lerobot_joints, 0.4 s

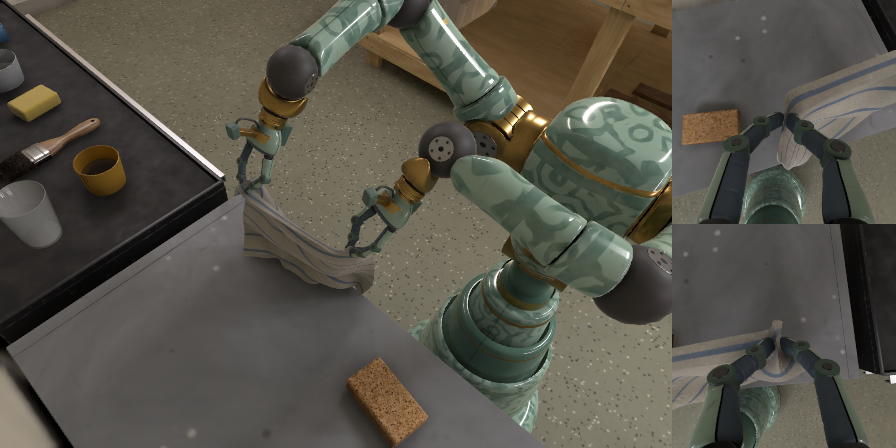R joints -7 133 11 92 123 -51 105, 461 -350 1127, 55 -2 -83, -4 -100 0, 0, tips 0 -11 97, 0 0 97. L joints 117 -4 -81 82 -109 85 -22, 433 -162 1128, 63 -22 -74, -33 -94 0, 0, tips 0 5 97, 0 -4 98. Torso joints 337. Camera 738 66 1651, -47 -41 -78, -69 72 4
{"right_j1.pos": -6.9, "right_j2.pos": 132.7, "right_j3.pos": 11.0, "right_j4.pos": 92.0, "right_j5.pos": 123.2, "right_j6.pos": -51.5, "right_j7.pos": 104.7, "right_grip.pos": 0, "right_thumb_x.pos": 0.0, "right_thumb_y.pos": -11.0, "right_thumb_z.pos": 97.1, "right_index_x.pos": 0.0, "right_index_y.pos": 0.3, "right_index_z.pos": 97.1, "left_j1.pos": 117.0, "left_j2.pos": -4.2, "left_j3.pos": -80.6, "left_j4.pos": 81.5, "left_j5.pos": -109.1, "left_j6.pos": 84.8, "left_j7.pos": -21.6, "left_grip.pos": 0, "left_thumb_x.pos": 0.0, "left_thumb_y.pos": 5.4, "left_thumb_z.pos": 97.2, "left_index_x.pos": 0.0, "left_index_y.pos": -3.9, "left_index_z.pos": 98.0, "t1.pos": 336.9}

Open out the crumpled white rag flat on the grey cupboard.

{"right_j1.pos": 15.4, "right_j2.pos": 132.8, "right_j3.pos": -0.6, "right_j4.pos": 108.3, "right_j5.pos": 121.3, "right_j6.pos": -55.9, "right_j7.pos": 112.7, "right_grip.pos": 0, "right_thumb_x.pos": 0.0, "right_thumb_y.pos": -0.9, "right_thumb_z.pos": 92.8, "right_index_x.pos": 0.0, "right_index_y.pos": -12.5, "right_index_z.pos": 89.8, "left_j1.pos": 120.2, "left_j2.pos": -0.8, "left_j3.pos": -76.0, "left_j4.pos": 94.7, "left_j5.pos": -103.9, "left_j6.pos": 90.7, "left_j7.pos": -14.9, "left_grip.pos": 0, "left_thumb_x.pos": 0.0, "left_thumb_y.pos": -5.1, "left_thumb_z.pos": 91.9, "left_index_x.pos": 0.0, "left_index_y.pos": 11.5, "left_index_z.pos": 89.6, "t1.pos": 336.9}
